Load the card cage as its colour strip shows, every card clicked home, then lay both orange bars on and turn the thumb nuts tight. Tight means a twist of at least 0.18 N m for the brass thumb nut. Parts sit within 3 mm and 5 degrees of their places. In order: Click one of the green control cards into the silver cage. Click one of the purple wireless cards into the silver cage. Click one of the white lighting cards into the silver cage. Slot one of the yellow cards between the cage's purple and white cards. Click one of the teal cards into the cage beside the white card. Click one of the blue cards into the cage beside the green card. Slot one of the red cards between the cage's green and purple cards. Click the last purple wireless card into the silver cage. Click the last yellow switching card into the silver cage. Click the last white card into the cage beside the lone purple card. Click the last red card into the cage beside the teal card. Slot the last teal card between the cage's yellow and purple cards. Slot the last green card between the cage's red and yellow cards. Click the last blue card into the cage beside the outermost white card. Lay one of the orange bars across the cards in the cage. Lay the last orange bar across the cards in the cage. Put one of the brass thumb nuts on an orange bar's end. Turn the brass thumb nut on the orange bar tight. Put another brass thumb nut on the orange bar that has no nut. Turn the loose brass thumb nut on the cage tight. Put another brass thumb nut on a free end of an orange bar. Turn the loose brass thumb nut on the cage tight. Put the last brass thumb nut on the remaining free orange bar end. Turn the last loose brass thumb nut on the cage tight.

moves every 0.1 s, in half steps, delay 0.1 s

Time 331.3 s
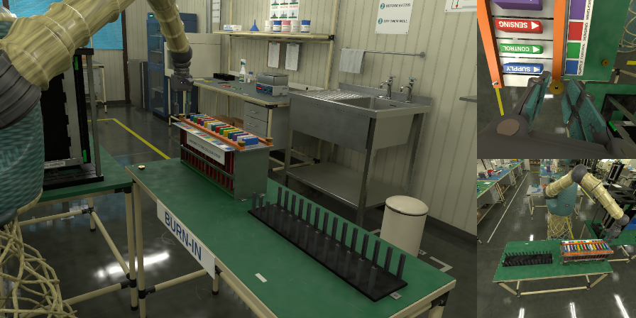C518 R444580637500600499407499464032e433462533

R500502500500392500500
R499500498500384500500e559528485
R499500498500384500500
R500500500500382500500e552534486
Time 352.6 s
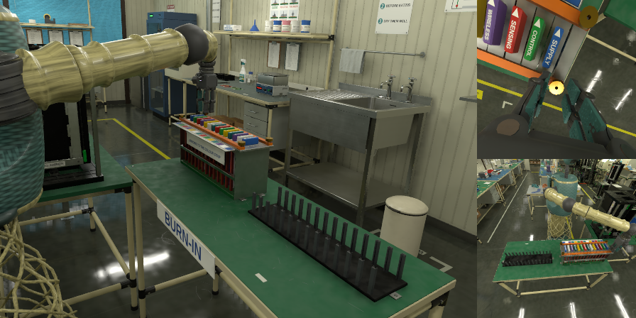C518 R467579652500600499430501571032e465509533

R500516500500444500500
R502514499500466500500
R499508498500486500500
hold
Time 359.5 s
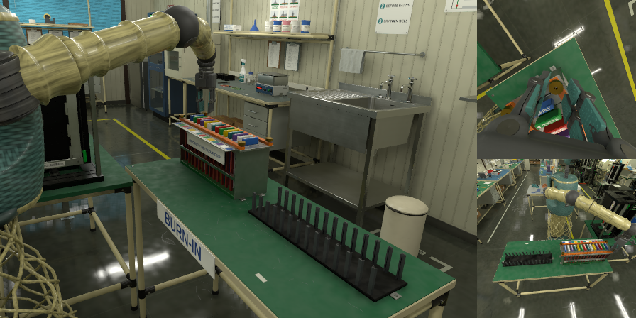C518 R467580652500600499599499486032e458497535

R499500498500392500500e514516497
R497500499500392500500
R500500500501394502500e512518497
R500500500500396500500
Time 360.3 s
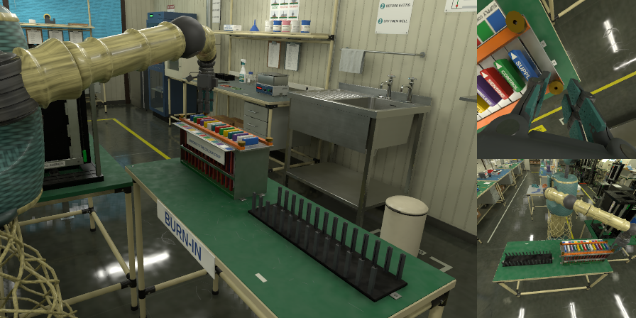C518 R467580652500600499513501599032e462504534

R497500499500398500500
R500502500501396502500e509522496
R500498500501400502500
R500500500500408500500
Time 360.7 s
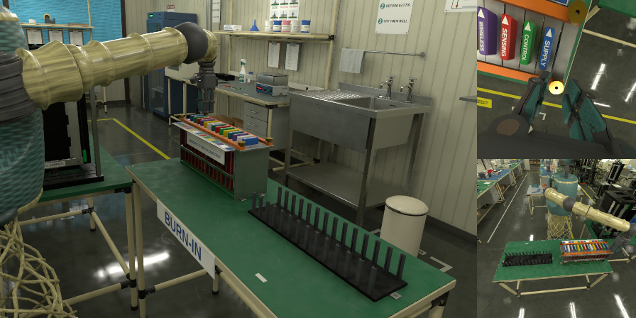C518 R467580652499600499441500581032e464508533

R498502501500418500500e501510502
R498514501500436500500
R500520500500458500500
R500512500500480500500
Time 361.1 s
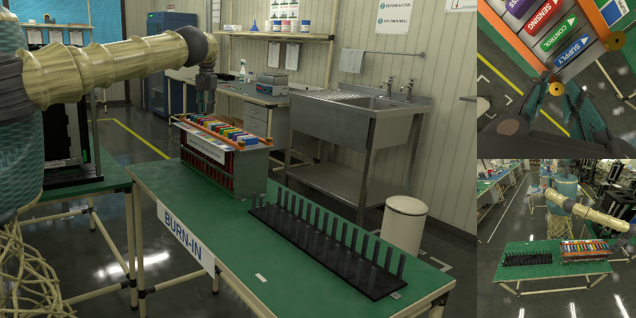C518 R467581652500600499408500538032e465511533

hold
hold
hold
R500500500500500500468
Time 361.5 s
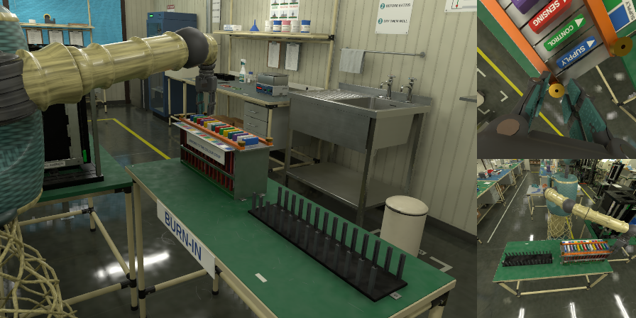C518 R467582652500600499406500533032e465511533

hold
hold
hold
R500498500500508500500
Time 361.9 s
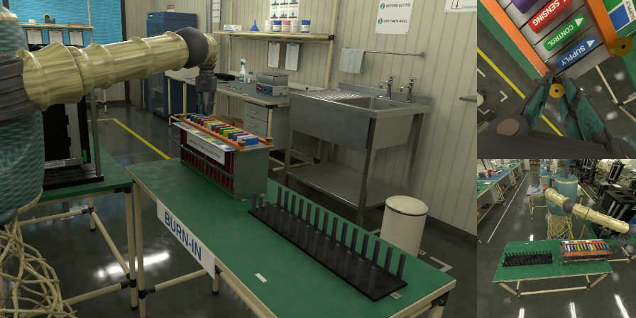C518 R467582652499600499406500533023e465511533

R500498500500530500500e502504499
R500498500500554500500
R499498498500578500500
R499498498499594498500
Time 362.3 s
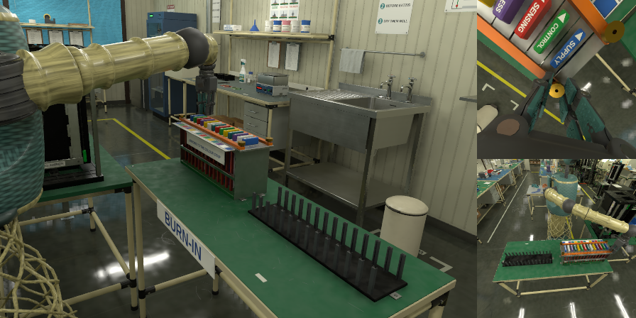C518 R467582652499600499415500552023e465511533

R500498500499602498500
R500498500499604498500
R500498500499604498500
R500498500500604500500e494486502
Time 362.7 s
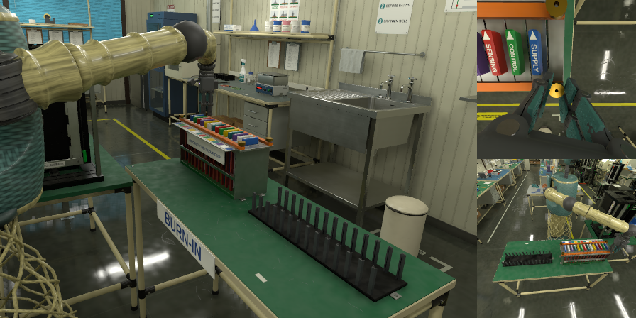C518 R467583652500600499482501598023e464507533

R500498500498602501500
R500498500498602501500e491490504
R500498500499602498500
R500498500499604498500
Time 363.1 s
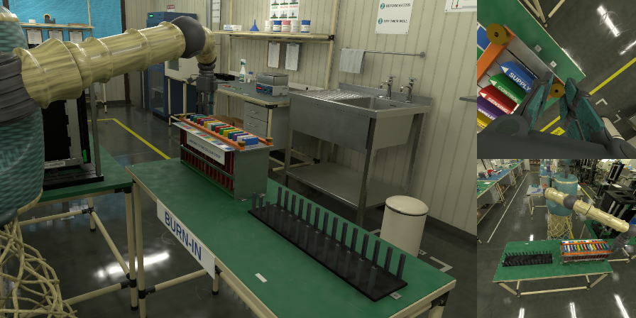C518 R467583652500600499555501584022e462504534

R500498500500606500500e493486503
R500498500500606500500
R501498502500608500500
R501498502499608498500e487488505
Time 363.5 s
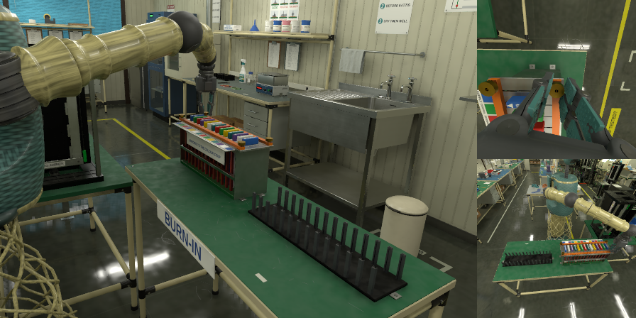C518 R467583652500600499598500521022e460501535

R501498502499608498500
R501498502500608500500
R502498499499608498500
R502498499499608498500e485484506
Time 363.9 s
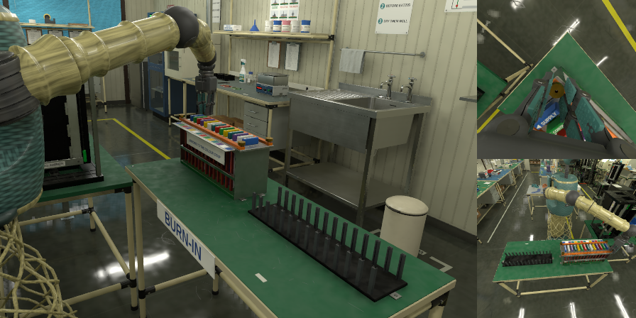C518 R467583652500600499588500452022e457497536

R500498500500610500500
R502498499500608500500
R500498500500608500500e486486508
R500498500499608498500
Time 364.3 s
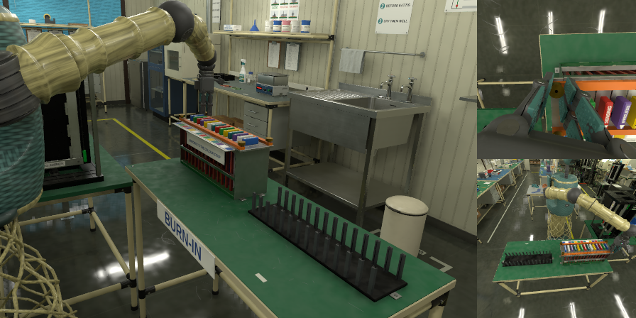C518 R467583652499600499517499401022e454494537

R500498500497608499500
R500498500498608501500e479486506
R500498500500610500500
R502498499500604500500
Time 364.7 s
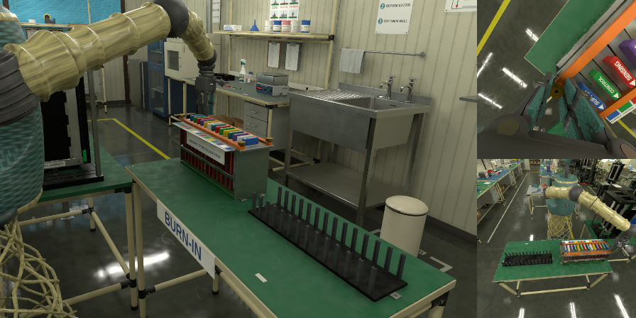C518 R468583652499600499440498420022e450491538

R502498499500592500500e481488507
R500498500499576498500
R500498500499558498500
R500498500500536500500
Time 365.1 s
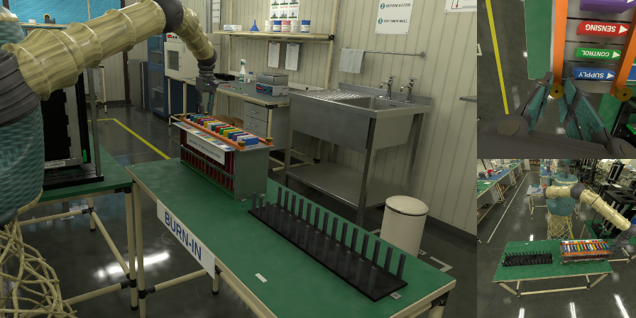C518 R468583652499600499406499466022e446488540

hold
hold
R502498499500500500500
hold
R500498500500500500510
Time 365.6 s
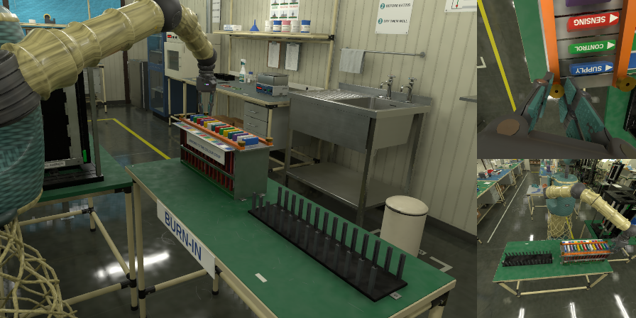C518 R468583652499600499402499482021e444487540

hold
hold
hold
R500494500
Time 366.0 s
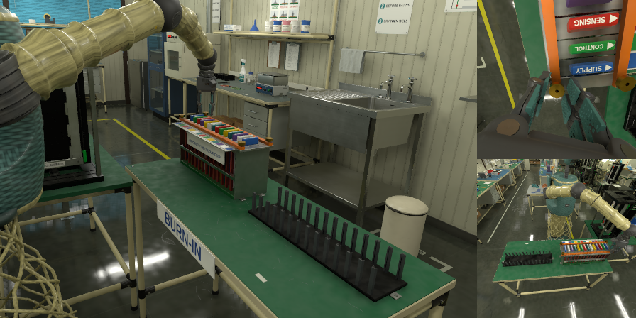C518 R468583652499600499402499482032e444487540

R499484498
R499480498500488500500
R500488500500464500500e513504495
R500496500500436500500e520512496
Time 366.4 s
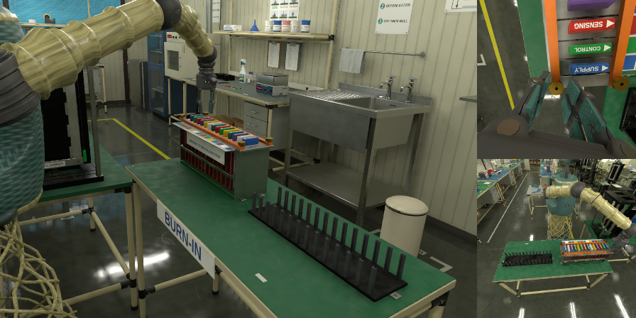C518 R468580652499600499402499479032e444485540

R502502499500412500500
R500502500500398500500
R498500501500394500500e523520493
R498498501500392500500
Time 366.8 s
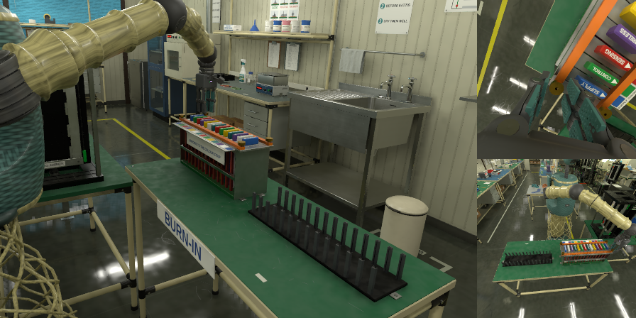C518 R468580652500600499440499420032e448488539

R502500499500392500500
R499500498500392500500e521518494
R497500499500392500500
R500500500500392500500
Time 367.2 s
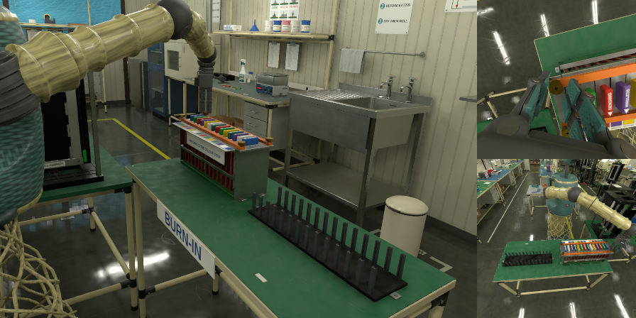C518 R468580652500600498516498401032e453492537

R500502500500392500500e517518493
R498500501500392500500
R500500500500392500500
R500498500500392500500e516518496
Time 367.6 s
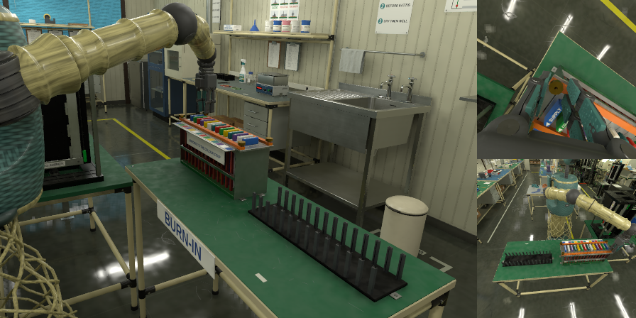C518 R468580652500600498582499443032e456495536

R498500501500392500500
R500502500500392500500
R500500500500392500500e513518495
R499498498500392500500
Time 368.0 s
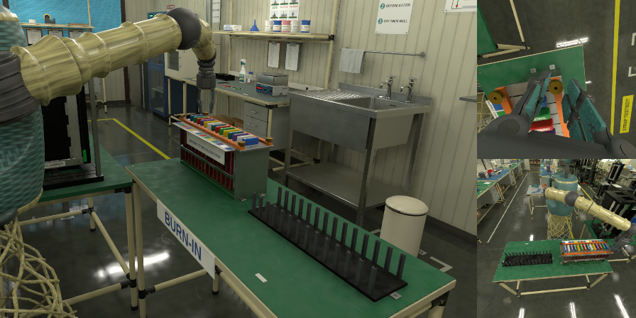C518 R468580652501600499598500520032e459498535

R500500500501392502500
R498500501500396500500e510516498
R498500501500396500500
R498500501500396500500
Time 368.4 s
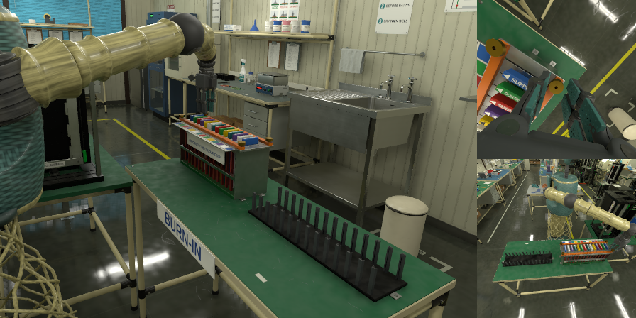C518 R467580652500600499555501584032e461502534

R500500500500398500500e509518496
R499500498500398500500e514526497
R500500500501398502500
R500500500501398502500e508518499
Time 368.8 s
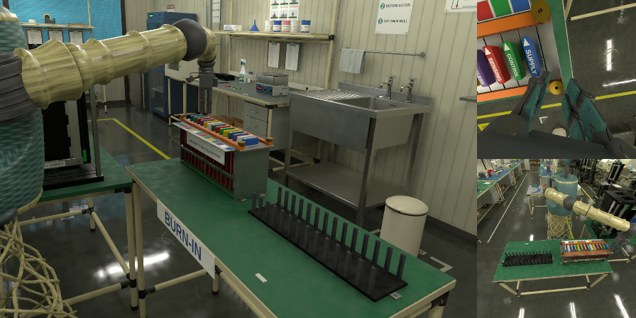C518 R467580652500600499481501598032e464506533

R498498501500398500500
R498500501500404500500e504516499
R498502501500412500500
R500512500500430500500
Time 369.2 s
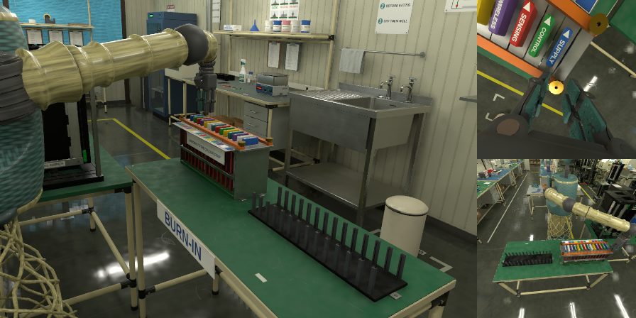C518 R467579652499600499426500567032e465509533

R500518500500452500500
R498516501500474500500
hold
hold
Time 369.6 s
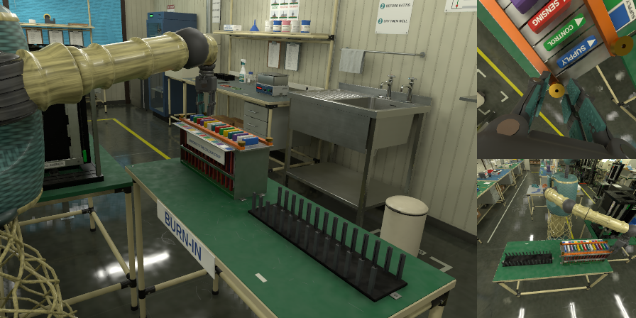C518 R467583652500600498406500533032e465512534

R499498498
R499500498500500500468
R500500500
hold
hold
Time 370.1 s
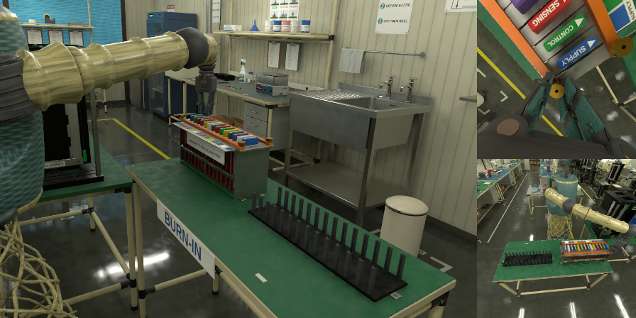C518 R467583652500600498406500533022e465512533

R500498500500502500500
R500498500500522500500
R500498500500546500500
R500498500500572500500
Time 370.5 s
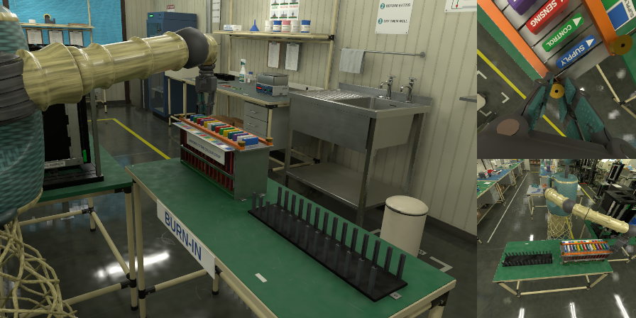C518 R467583652499600498408500540020e465511533

R500498500500592500500
R500498500499600498500e496488500
R500498500499602498500
R500498500499604498500
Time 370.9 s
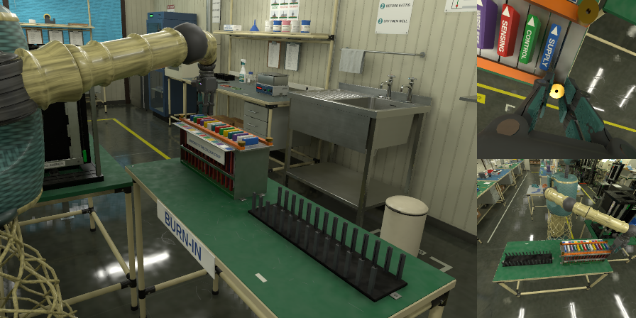C518 R467583652499600499449501586020e464508534

R500498500499604498500e493486503
R500498500499604498500
R500498500499604498500
R500498500499604498500e491486504
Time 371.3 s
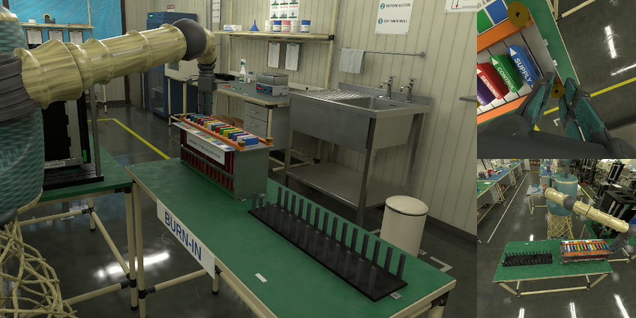C518 R467583652500600499523501597020e463505534

R500498500500602500500
R500498500500602500500
R500498500500606500500e490486506
R501498502498608501500
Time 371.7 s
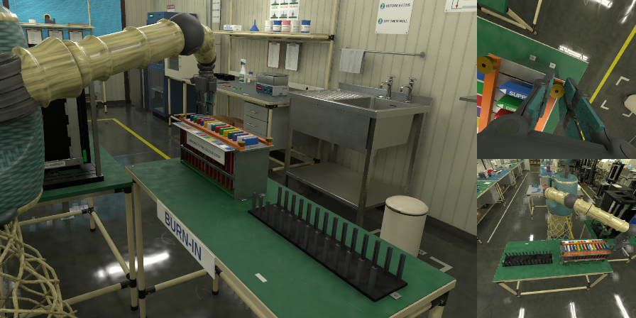C518 R467583652500600499584500554020e461502534

R501498502498606501500
R500498500500608500500e490486506
R500498500499608498500
R502498499499610498500
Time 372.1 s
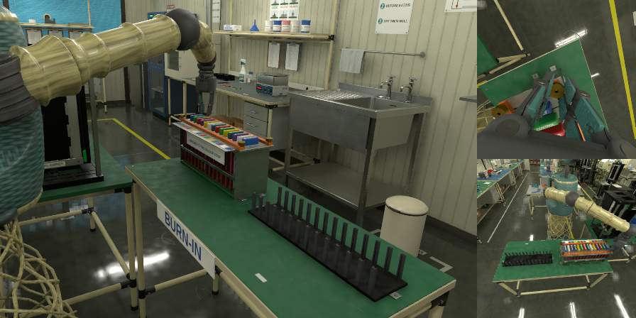C518 R467583652500600499597500477020e458499535

R500498500499608498500e485484506
R500498500499608498500
R502498499500606500500
R502498499500608500500e482484509
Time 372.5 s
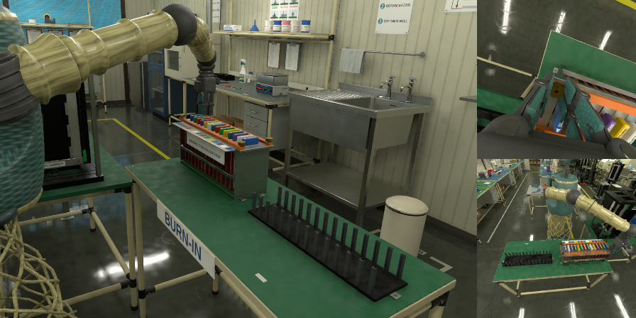C518 R467583652500600499550499413020e455495536

R502498499497608499500
R502498499497608499500e479486506
R500498500499608498500
R502498499499608498500
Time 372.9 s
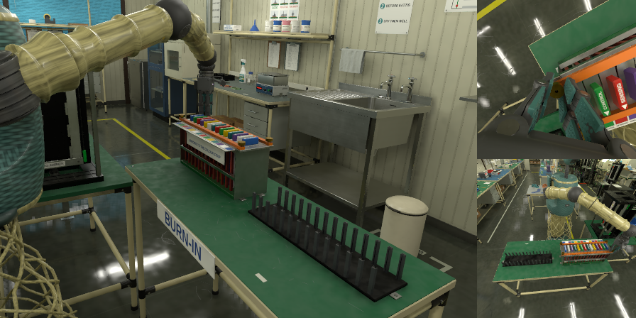C518 R467583652499600499473499404020e451492538

R502498499497606499500e480490508
R502498499498596501500
R502498499500582500500
R502498499500564500500
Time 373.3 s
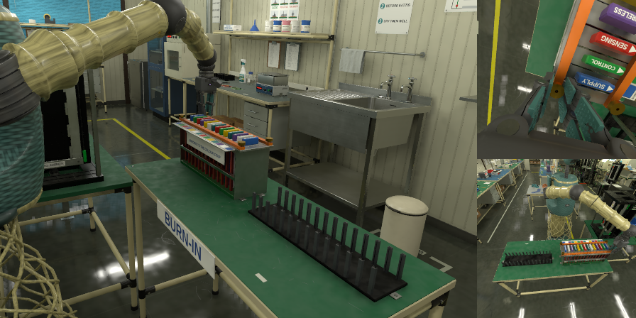C518 R468583652499600499413499450020e447489539

R500498500499542498500
R500498500499520498500
hold
hold
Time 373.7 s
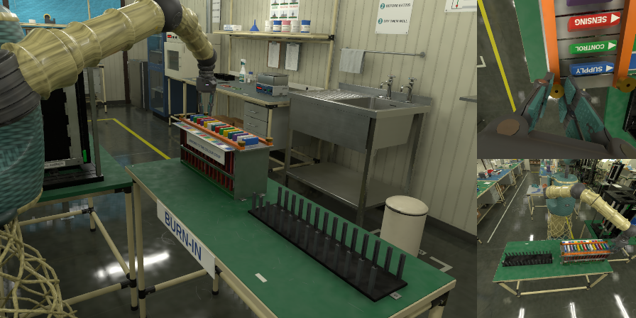C518 R468583652499600499402499481020e445487540

R502498499500500500512
hold
hold
hold
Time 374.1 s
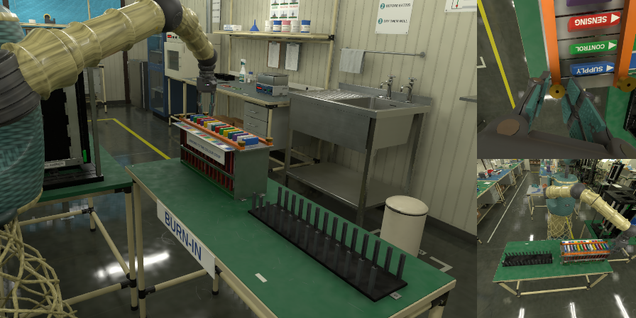C518 R468583652499600499402499482033e445487540

R497496499
R497486499
R500478500500494500500
R500484500500472500500
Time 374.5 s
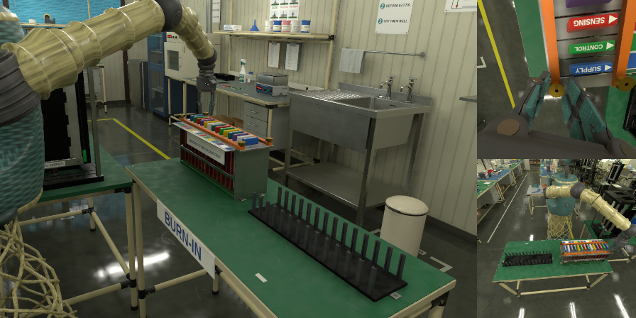C518 R468582652499600499402499482033e444486540

R500496500500446500500e515508494
R500502500500418500500
R500500500500400500500e523518493
R498500501500390500500
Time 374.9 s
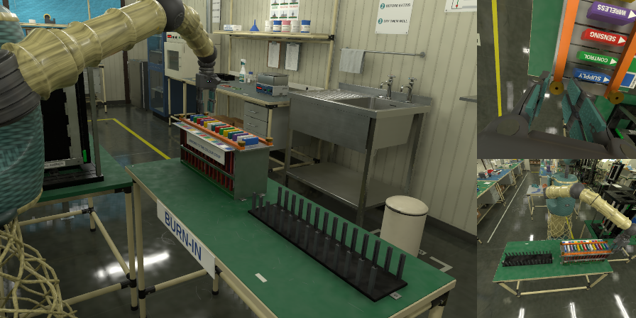C518 R468580652499600499415499447033e447487539

R500500500500390500500
R500500500500388500500e523518493
R499500498500388500500
R499500498500390500500
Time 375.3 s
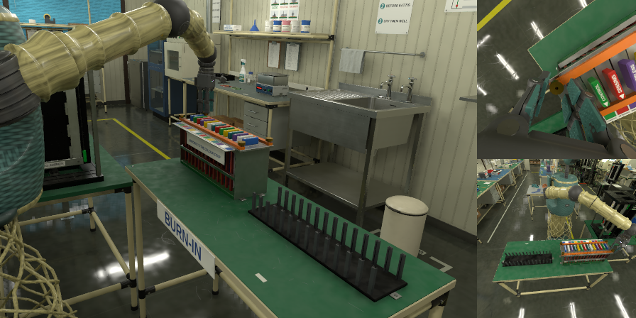C518 R468580652500600498482498402033e451491537

R500500500500390500500e519520493
R498500501500392500500
R500502500500396500500
R500498500500396500500e515516494
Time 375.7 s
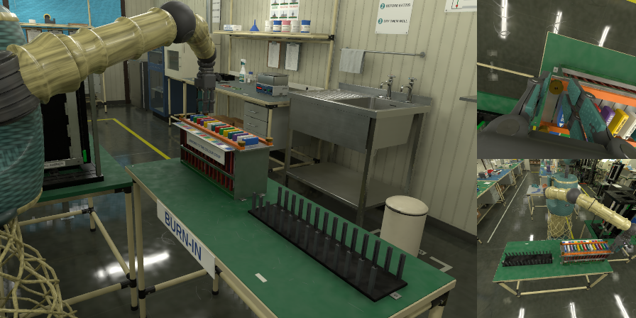C518 R468580652500600498559499420033e455495536

R498498501500396500500
R500500500500404500500
R500502500500416500500e511514496
R498512501500434500500
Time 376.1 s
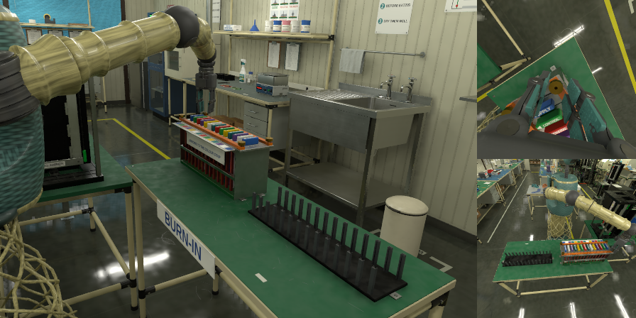C518 R468580652500600498598499482033e458497535

R500522500500456500500
R500518500500476500500
hold
hold
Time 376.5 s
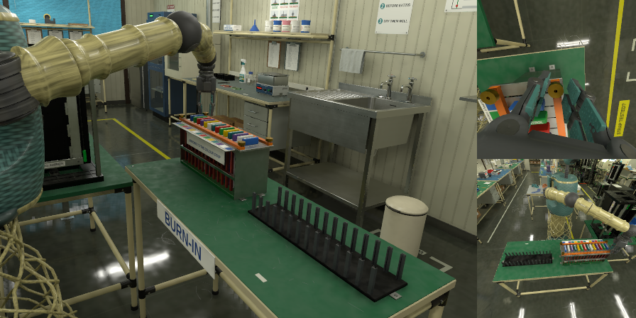C518 R468583652500600498598500518033e459501535

hold
R500500500500500500467
R500500500
hold
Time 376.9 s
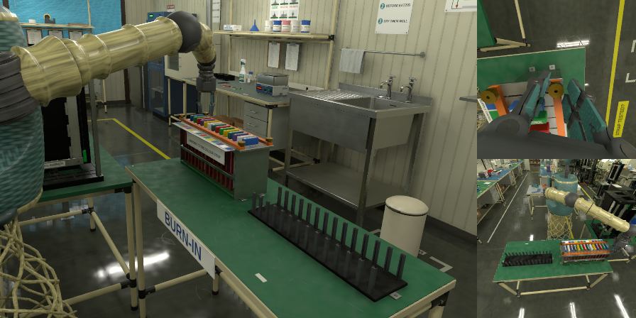C518 R468583652500600499598500518033e459501535

hold
R502498499500504500500
R502498499500522500500
R502498499500546500500
